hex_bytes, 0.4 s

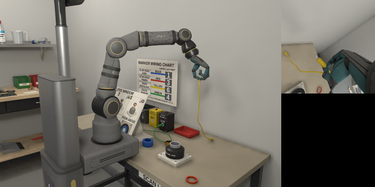R 277 156 1030, -11 99 1, 91 11 -41, 0, tips 14 32 91, 16 44 92, 6 37 53. Base. Camera 531, 0 21 98, 100 0 0

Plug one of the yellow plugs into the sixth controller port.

7DE8177A980781281FFF4800800800800800800800800800800800800
